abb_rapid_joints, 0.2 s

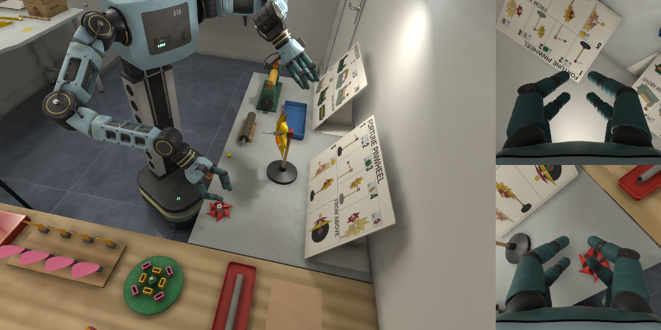R joints 41 53 -54 93 -130 40 -46, 624 -243 863, 68 27 -68, 4 -94 -33, 25, tips 19 -20 131, 19 21 131, -19 20 131, -19 -21 131. L joints 97 28 -84 89 -129 84 -154, 651 119 1112, 72 15 -68, -60 62 -50, 25, tips 19 21 131, 19 -20 131, -19 -21 131, -19 21 131. Torso joints 690. Base. Camera 998 -602 1535, -42 54 -73, 75 66 6
T_ROB_R: MoveAbsJ [41.3,53.2,-54.4,93.3,-129.7,39.6,-45.9], vmax, fine, tool0;
T_ROB_R: g_MoveTo 24.9;
T_ROB_R: Set_thumb [18.6,-20.3,131.3];
T_ROB_R: Set_index [18.6,20.8,130.9];
T_ROB_R: Set_middle [-18.6,20.5,131.4];
T_ROB_R: Set_ring [-18.6,-21.0,131.1];
T_ROB_L: MoveAbsJ [97.0,27.7,-84.2,88.9,-129.2,84.3,-154.4], vmax, fine, tool0;
T_ROB_L: g_MoveTo 24.8;
T_ROB_L: Set_thumb [18.6,20.7,131.2];
T_ROB_L: Set_index [18.6,-20.3,131.2];
T_ROB_L: Set_middle [-18.6,-20.6,130.9];
T_ROB_L: Set_ring [-18.6,20.8,131.3];
Set_torso [690.4];
Set_base [0.0,0.0,0.0];

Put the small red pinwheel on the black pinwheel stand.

T_ROB_R: MoveAbsJ [42.4,53.2,-57.9,92.2,-133.0,37.3,-55.5], vmax, fine, tool0;
T_ROB_R: g_MoveTo 25.0;
T_ROB_R: Set_thumb [18.6,-20.7,131.6];
T_ROB_R: Set_index [18.6,20.6,131.5];
T_ROB_R: Set_middle [-18.6,20.8,131.5];
T_ROB_R: Set_ring [-18.6,-21.3,131.1];
T_ROB_L: Set_index [18.6,-20.4,131.1];
T_ROB_L: Set_middle [-18.6,-21.0,130.9];
T_ROB_L: Set_ring [-18.6,20.9,131.2];
Set_base [0.1,-0.1,0.0];
